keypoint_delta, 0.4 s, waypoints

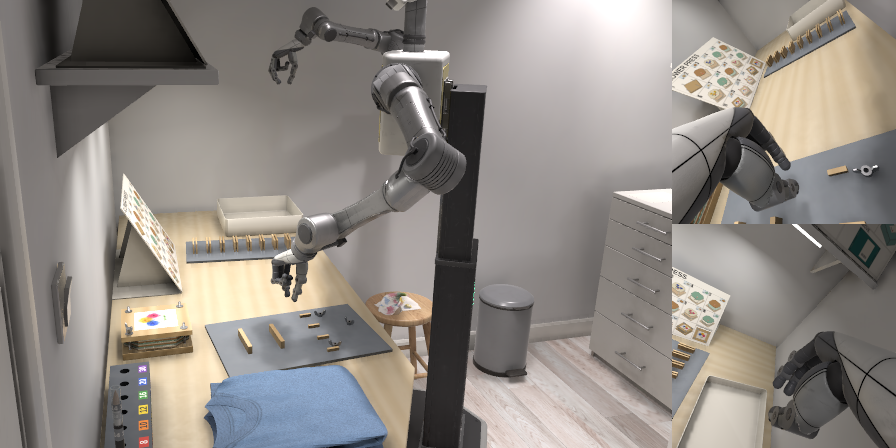R -180 220 2406, 0 100 1, -100 0 6, 22, tips 15 32 134, 26 70 136, 7 70 135, -11 43 71. L -99 683 1572, -3 100 0, 66 2 -75, 5, tips 16 -35 134, 17 -66 136, 7 -47 80, -11 -44 72. Base. Camera 772, 1 30 95, 100 -2 0

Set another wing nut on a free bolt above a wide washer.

R501500501503500498494500499t500499500i500500500m500500500r500500500 L559525534502500492515501510t500500500i500499500m500500500r500500500 B500500500
